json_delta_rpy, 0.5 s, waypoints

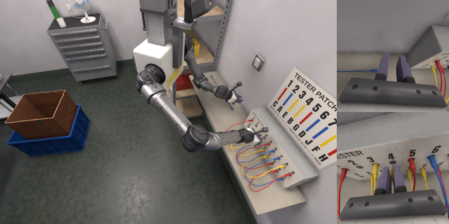R 695 -62 142, 67 58 -47, 66 -75 0, 11. L 518 177 174, 75 46 -47, 52 -85 0, 21. Base. Camera 455 -748 1004, -31 55 -77, 88 46 -3

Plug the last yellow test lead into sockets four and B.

{"right": {"position": {"x": 15.6, "y": 15.5, "z": 0.9}, "rotation": {"roll": 0.0, "pitch": 0.0, "yaw": -0.9}, "grip": 0.00}, "left": {"position": {"x": 0.1, "y": 0.3, "z": 0.1}, "rotation": {"roll": 0.0, "pitch": -0.1, "yaw": 0.6}}, "base": {"forward": 0.1, "left": 0.0, "turn_left": 0.0}}
